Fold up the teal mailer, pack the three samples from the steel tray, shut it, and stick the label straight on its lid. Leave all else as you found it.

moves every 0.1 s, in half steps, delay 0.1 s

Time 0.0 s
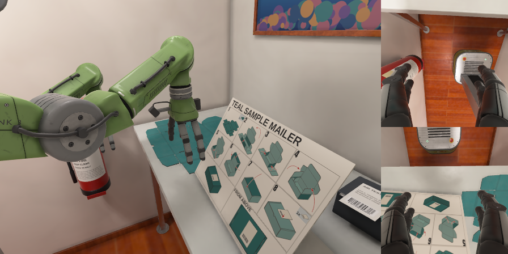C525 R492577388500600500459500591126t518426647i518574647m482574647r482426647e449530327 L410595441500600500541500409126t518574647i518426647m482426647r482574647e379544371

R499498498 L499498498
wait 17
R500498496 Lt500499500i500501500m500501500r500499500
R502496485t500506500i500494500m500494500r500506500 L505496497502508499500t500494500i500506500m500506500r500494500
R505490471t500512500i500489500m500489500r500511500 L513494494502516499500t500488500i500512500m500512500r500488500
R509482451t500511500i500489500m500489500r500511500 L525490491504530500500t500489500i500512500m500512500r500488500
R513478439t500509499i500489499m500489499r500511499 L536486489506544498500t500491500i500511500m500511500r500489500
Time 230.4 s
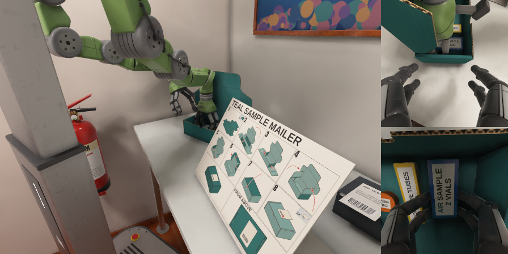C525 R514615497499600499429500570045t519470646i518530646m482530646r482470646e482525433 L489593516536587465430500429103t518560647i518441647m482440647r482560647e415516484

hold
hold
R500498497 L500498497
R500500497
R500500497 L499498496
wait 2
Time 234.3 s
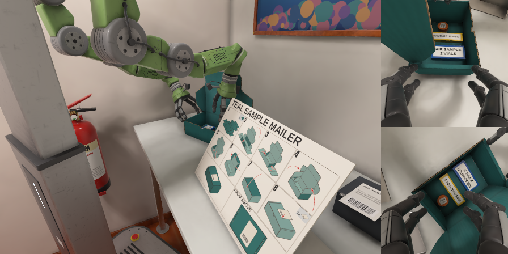C525 R529588471479598506486490599077t519454646i518546647m482547646r482454646e487519414 L496601510546577455430501429105t519561646i518441647m482440647r482560647e419519488

R526498471500534513500 L500524490i500499500
R526498471498534511500 Lt499497501
R527496473500534510500
R527498473501534512500 Lt499496501i500498500
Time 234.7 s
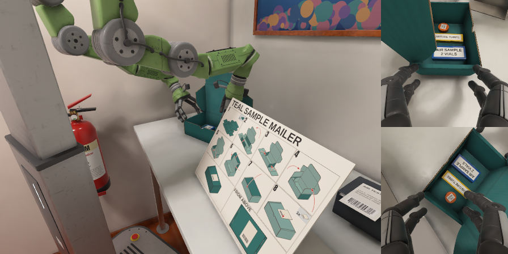C525 R534587465472595512512491599077t519454646i518546647m482547646r482454646e490518412 L496601510547576455429501429105t519563646i518441646m482440647r482560647e420519489

R526498468500534513500 L496524488501498504500t499495501i500497500
R527496470500534513500 Lt499494502
R526496471500534510500
R525496469500534510500 Lt498494502i500497501
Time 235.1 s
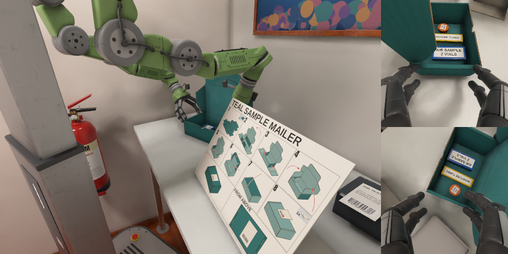C525 R539586459468593520538493592077t519454646i518546647m482547646r482454646e493517408 L496601510547575454429501429105t519562646i518441646m482440647r482560647e420519489

R525498467500534513500
R529496469500532513500 L499524488t498493502
R541500475504530515500
R553508481509526518500 Lt498493501i500496500
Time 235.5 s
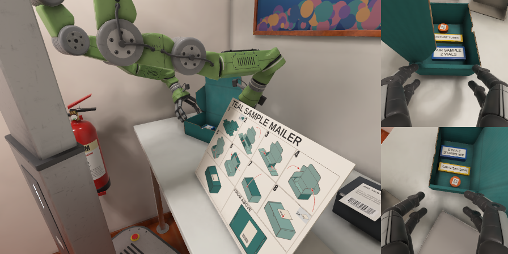C525 R545585452466590529561497579077t519454646i518546647m482547646r482454646e496515405 L496601510547575454429501429105t519562646i518441647m482440647r482560647e420519489

R564516492513514520500 Lt498493501
R570520503517504520500 Lt498493501
R558516507515502514500
R539510506510502507500 L500524490t498492502
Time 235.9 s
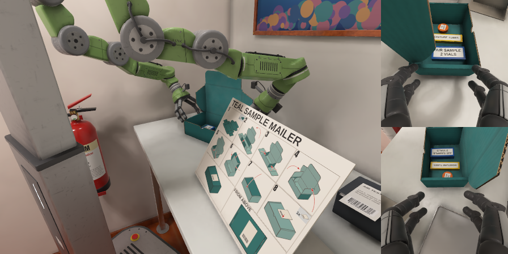C525 R557588451457581541570501572077t519454646i518546647m482547646r482454646e514512405 L496601510547575454429501429105t519561646i518440647m482440647r482560647e420519489

R518506504504500502500
Lt498491502
Lt498490502
R500500500500500500500
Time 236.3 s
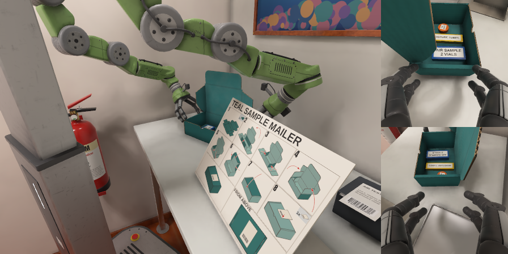C525 R562589451454577545570500571077t519454646i518546647m482547646r482454646e523509406 L496601510547575454430501429105t518562646i518441647m482440647r482560647e419519489

Li500496500
R503502500 Lt498490501i500496500
R505510506
R507518512
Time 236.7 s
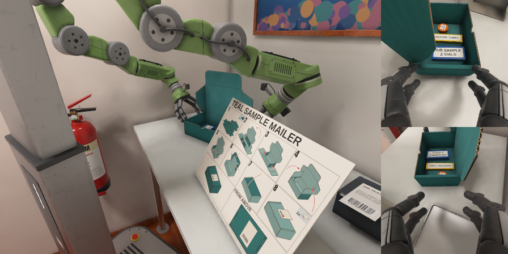C525 R562589451454577545570500571077t519454646i518546647m482547646r482454646e523509406 L496601510547575454429500429105t518561647i518440647m482440647r482560647e420519489

R500528527
R489534543500502500500
R472526546 Lt498490502
R456510538
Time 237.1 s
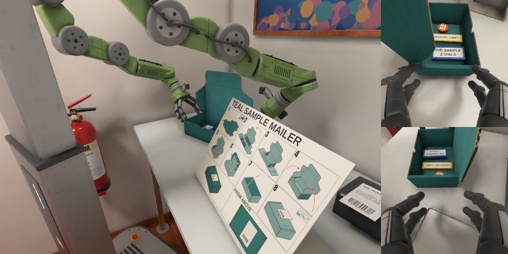C525 R561594457454576545570500571077t519454646i518546647m482547646r482454646e525510409 L496601510547575454430501429105t518561646i518440647m482440647r482560647e419519489

R450504512
R455500486 Lt498489502
R459492478
R458482484i500496500 Lt498489502
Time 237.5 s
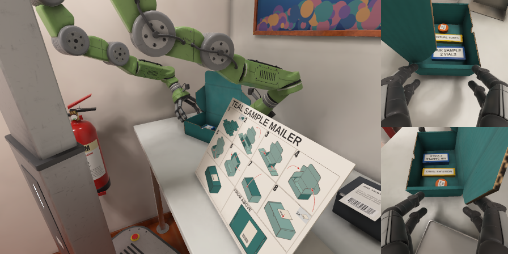C525 R551595460455577545571500570080t519454646i518549647m482547646r482454646e514515409 L496601510547575454430501429105t518561646i518440647m482440647r482560647e420519489

R456470498i500493500 Lt499488502
R453462510i500491500
R455464531501504502500i500490500
R460474550501512502500i500491500
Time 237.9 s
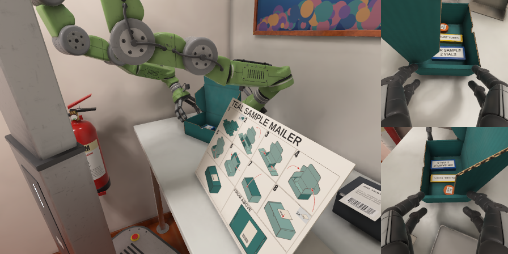C525 R542589459456577546572500570081t519454646i518551646m482547646r482454646e502516405 L496601510547575453429500430105t518561647i518440647m482440647r482560647e420519489

R473484565501520502500i500494500
R486494575501528502500
R499500576501532502500 Lt499489501
R508502568501530502500i500503500
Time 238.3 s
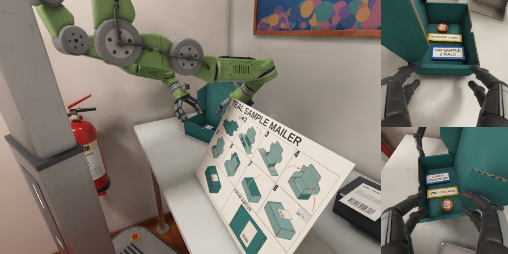C525 R536585472463577552581500558070t519454646i518540646m482547646r482454646e493516406 L496601510547575453429500430105t519559647i518439647m482440647r482560647e420519489

R512502553503522500500i500504500 Li500498500
R511502534502514499500i500505500 Li500499500
R506500511500504500500i500506500 Lt497491501i500499500
R502500489500494500500i500507500 Lt497493501i500501500
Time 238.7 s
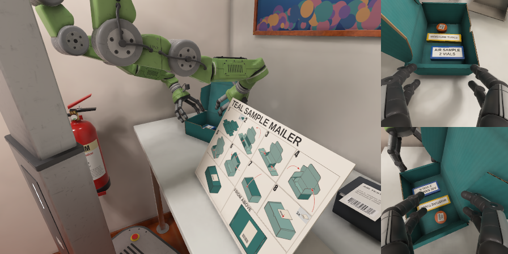C525 R538585483472576558590500543071t519454646i518541646m482547646r482454646e492517409 L496601509547575454430501429104t520557647i518437646m482440647r482560647e420519489

R497502465500484500500 Li500502501
R492504446500476500500i500506500 Lt496494501i500503501
R492504429500470500500
R493502416500466500500 Lt496495501i500504501
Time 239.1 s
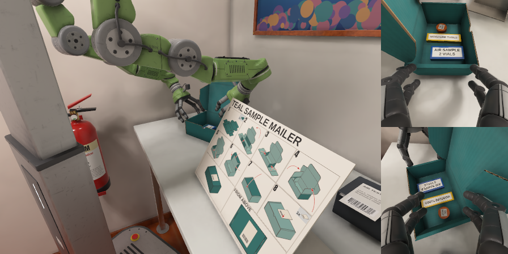C525 R537585476467576555585500552076t519454646i518546646m482547646r482454646e492517407 L496601510547575454430500428105t520557647i518437646m482440647r482560647e420519489

R505502412498470501500
R517502418498478501500 Lt496495501i500504502
R518502437498486501500i500498500 Li500505502
R513502458498492501500 Lt496495501
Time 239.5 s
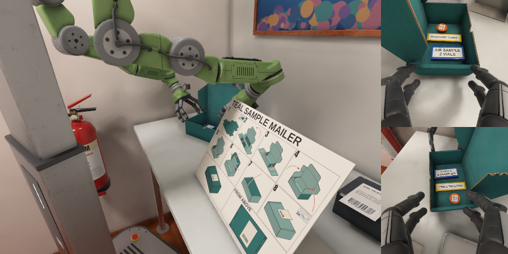C525 R537585458457576548573499568079t519454646i518549646m482547646r482454646e495515403 L497601510547575454431500428105t519559647i518438646m482440647r482560647e420519489

R506502478
Lt496495501
Ri500499500 Li500505502
hold
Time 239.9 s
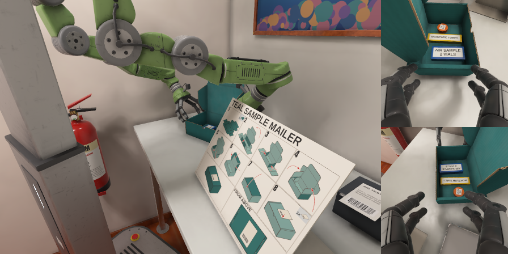C525 R539585452455576546571500570077t519454646i518547646m482547646r482454646e497515402 L497601510548575455431500428105t518559647i518439646m482440647r482560647e420519489

Lt496495501
Li500505501
R501500502
R502502503 Li500505501
Lt496495501
